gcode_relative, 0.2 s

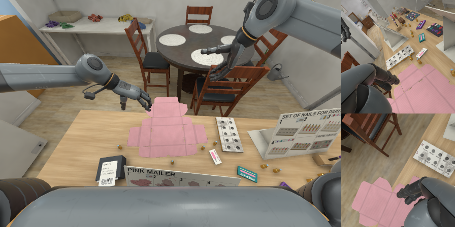R 574 -161 449, 24 82 -52, 0 -53 -85, 96, tips 17 -13 122, 29 106 123, 6 107 125, -18 107 121. L 453 160 304, 0 -1 -100, -3 100 -1, 96, tips 17 13 122, 29 -106 123, 6 -107 125, -18 -107 121. Base. Head 0 54. Camera 123 0 719, 58 0 -81, 0 -100 0

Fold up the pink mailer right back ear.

T1 G91 G1 X3.8 Y-0.8 Z-19.9 A4.1 B11.0 C-16.5 S96.0
